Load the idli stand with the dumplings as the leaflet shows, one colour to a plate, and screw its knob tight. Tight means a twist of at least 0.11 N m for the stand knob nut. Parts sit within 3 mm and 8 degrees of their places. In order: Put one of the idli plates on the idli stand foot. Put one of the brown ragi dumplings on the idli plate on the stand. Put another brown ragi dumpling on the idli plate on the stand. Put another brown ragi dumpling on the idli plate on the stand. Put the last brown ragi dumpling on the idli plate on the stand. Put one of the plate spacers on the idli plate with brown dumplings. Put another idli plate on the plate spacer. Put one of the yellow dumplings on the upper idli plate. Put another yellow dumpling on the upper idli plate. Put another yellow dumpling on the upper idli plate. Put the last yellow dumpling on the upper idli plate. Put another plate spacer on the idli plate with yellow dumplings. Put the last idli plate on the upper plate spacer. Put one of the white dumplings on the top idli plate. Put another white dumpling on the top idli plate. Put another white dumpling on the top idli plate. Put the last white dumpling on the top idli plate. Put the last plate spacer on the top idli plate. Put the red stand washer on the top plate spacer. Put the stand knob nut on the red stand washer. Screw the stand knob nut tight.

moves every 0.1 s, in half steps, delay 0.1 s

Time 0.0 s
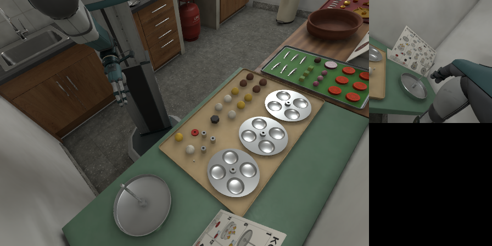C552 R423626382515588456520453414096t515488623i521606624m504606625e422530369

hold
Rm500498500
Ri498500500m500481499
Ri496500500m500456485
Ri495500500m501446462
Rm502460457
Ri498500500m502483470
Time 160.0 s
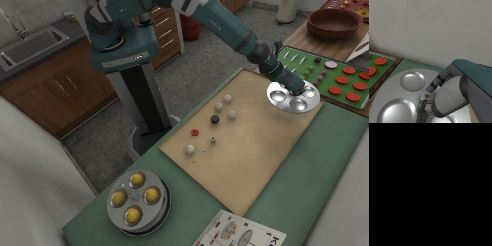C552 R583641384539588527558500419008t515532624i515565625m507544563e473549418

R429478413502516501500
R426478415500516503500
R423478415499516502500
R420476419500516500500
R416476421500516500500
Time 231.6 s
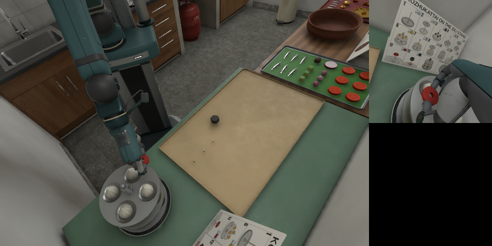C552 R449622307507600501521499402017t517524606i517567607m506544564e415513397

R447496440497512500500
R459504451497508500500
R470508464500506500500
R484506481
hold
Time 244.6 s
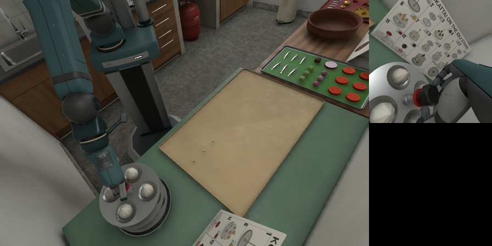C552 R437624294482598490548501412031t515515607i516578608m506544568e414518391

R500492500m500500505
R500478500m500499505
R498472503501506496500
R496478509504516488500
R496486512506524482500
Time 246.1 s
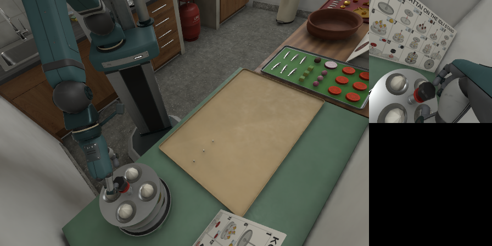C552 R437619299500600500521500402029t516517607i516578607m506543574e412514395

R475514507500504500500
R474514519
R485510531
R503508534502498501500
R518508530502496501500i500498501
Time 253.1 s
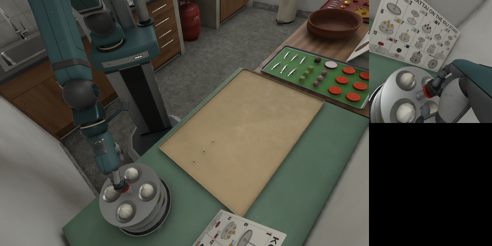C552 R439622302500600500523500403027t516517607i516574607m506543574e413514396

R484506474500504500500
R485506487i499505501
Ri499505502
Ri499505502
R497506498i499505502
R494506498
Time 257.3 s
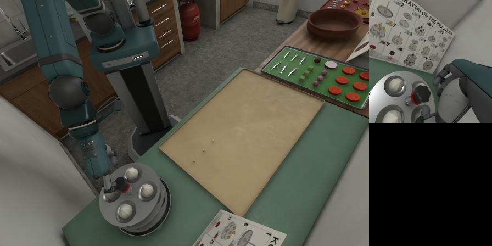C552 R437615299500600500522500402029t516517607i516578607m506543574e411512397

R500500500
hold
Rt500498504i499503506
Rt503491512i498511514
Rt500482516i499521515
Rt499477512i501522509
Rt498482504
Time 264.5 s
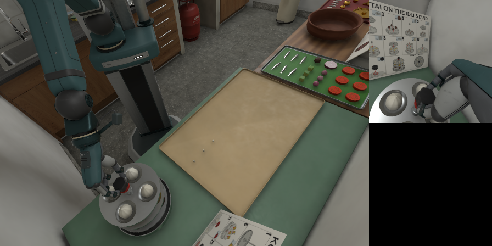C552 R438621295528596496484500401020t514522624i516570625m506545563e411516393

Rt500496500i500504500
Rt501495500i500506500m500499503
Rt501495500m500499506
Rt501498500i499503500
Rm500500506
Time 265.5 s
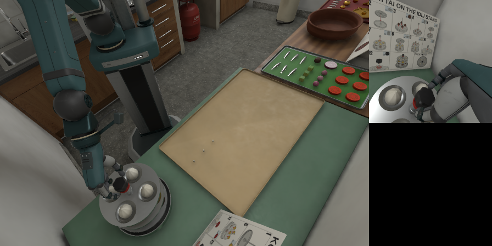C552 R438621294514599500502500400029t515517624i515577625m506544574e412517392

R507500500498458530500
R509498501494456530500
R508500503491454530500
R505500503489456529500
R505500503487458528500
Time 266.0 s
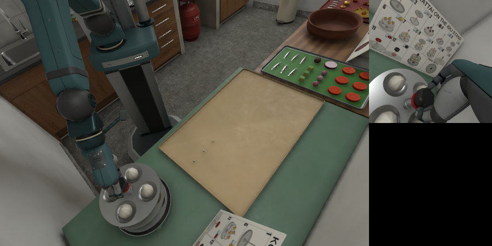C552 R438621294487599494541500409029t515517624i515577625m506544574e413517392

R505500503487462525500
R505500503487468522500
R502502504490478515500
R500502503495490507500
hold
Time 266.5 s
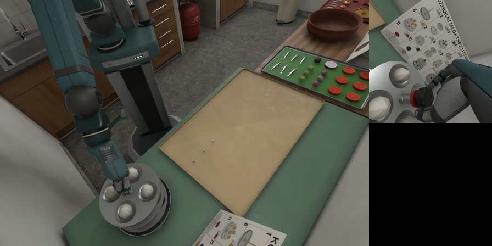C552 R438621295474594480562500422029t515517624i515577625m506544574e414516393

R500500500500500500500
hold
Rt500505500i500495500
R502500501
Ri500495500
Rt500504500i500495500
R500500500502504497500i500495500
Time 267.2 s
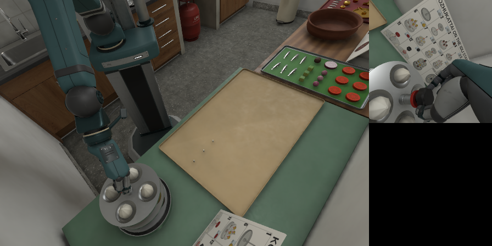C552 R439621295474594480562500422022t515521624i515572626m506544574e414516393

R498500499507514490500t500500501i500494500
R498500496510522485500t500502500i500496499
R496500495511526481500t501510498i501490497m500500498
R495500497511530481500t502518495i502484495m500500497
R494498498511532478500t503519495i502483495m500500497
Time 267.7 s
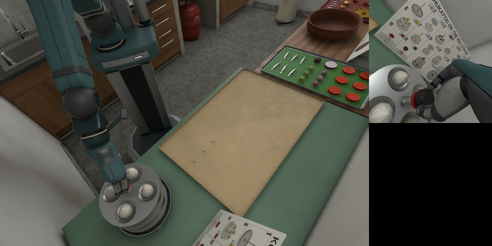C552 R439621295482598490548500412018t514523624i515568625m506544573e414517392

R494498498509536477500t504519495i502482495m500500497
R492498497507536476500m500500497
R491498499507536476500t506519495m500500497
R491498499505536476500m500500497
R491498499503532478500
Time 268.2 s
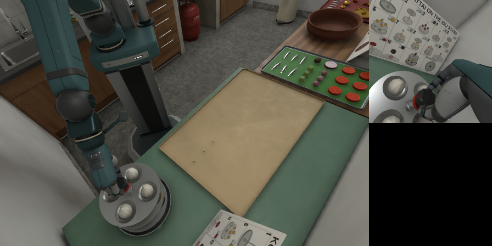C552 R439621295502600501519500402018t512524624i516568625m506544568e412517392

R493498500502528480500t507519496m500500497
R493500500502522484500
Rt509519496m500500497
hold
hold
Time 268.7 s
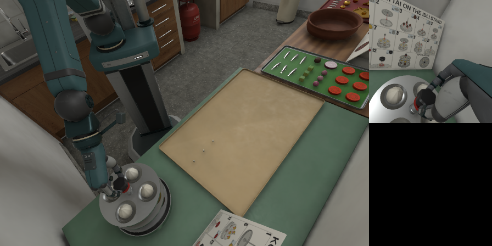C552 R438621294515599500501500400018t511524624i516568625m506544564e412517392

Rt505510498i501491498
Rt499500500i500499500m500500501
Rt500498500i500502500
Rt500496500i500504500
Rt502490500i500510500m500500503
Rt503486500i500516500m500500506
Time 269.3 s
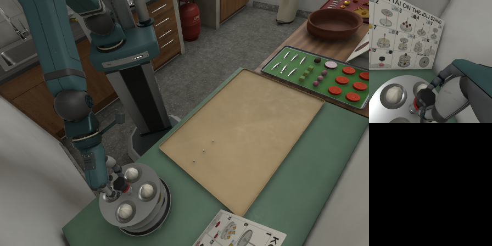C552 R438621294515599500500500400023t511520624i516572626m506544564e412517392

Rt503490500i499511500m500499507
Rt502496500m500500506
Rm500500504
hold
R500490500t501500500m500500502
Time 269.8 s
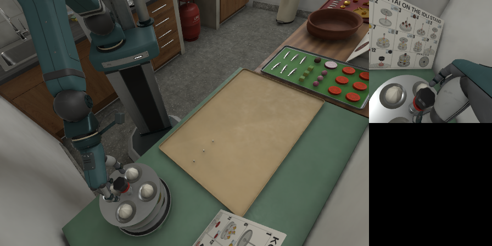C552 R438621294515599500500500400040t514509624i515585626m506544573e412517392

R500476500
R499458502
R498446506
R495444524500496503500
R490450549500490507500
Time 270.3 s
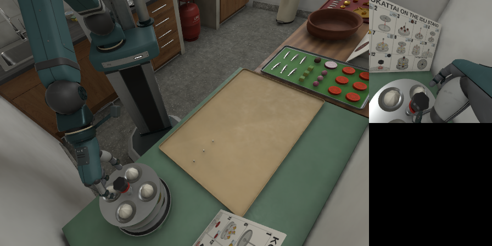C552 R438612295515599500500500400040t515509624i515585626m506544574e410512398

R484458567499486512500
R480464579499484512500
R480472584501482513500
R482474583501482513500
R484478570500484510500
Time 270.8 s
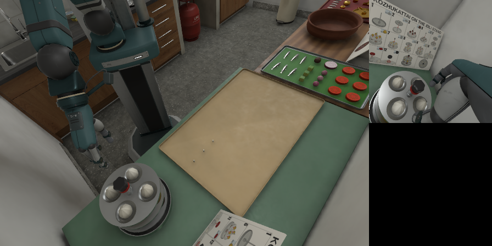C552 R433602314505600500514499401040t515509624i515585626m506544574e407500416

R488484551501490508500
R494492530501494506500
hold
hold
hold
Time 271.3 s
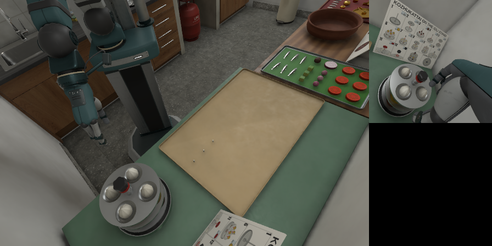C552 R430599324500600500521500402040t515509624i515585626m506544574e405498423

hold
hold
R502500501500500500500
hold
hold
hold
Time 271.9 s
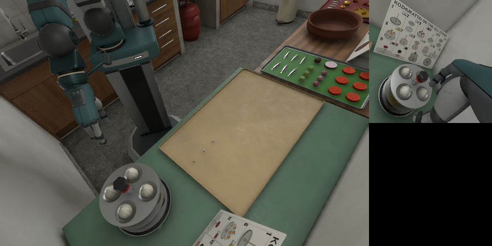C552 R431599324500600500521500402040t515509624i515585626m506544574e405498423

hold
hold
hold
hold
hold
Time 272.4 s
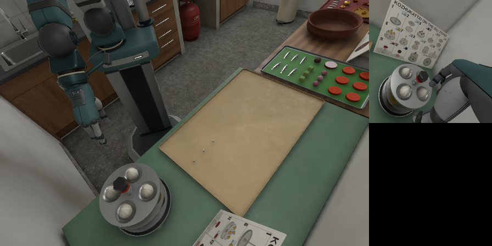C552 R431599324500600500521500402040t515509624i515585626m506544574e405498423

hold
hold
hold
hold
hold
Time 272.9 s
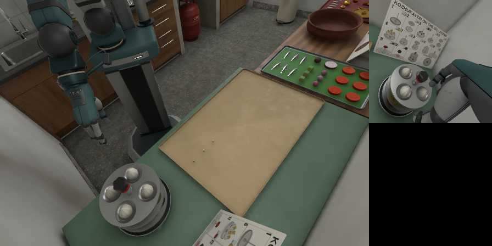C552 R431599324500600500521500402040t515509624i515585626m506544574e405498423

done
